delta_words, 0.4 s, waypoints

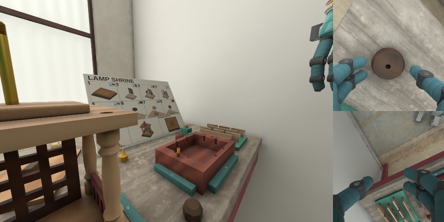R 359 -23 259, 1 100 0, -93 1 -35, 45, tips 0 -32 145, 12 30 146, -12 30 146. L -609 165 218, 0 100 0, 12 0 99, 65, tips 0 42 146, 12 -40 146, -12 -40 146. Base. Camera 198, 0 14 99, 100 0 0

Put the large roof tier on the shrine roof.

R right 0 open 1t500500500i500500500m500500500 L down 16 tipaway 0 close 2t500498500i500502500m500502500 B500500500
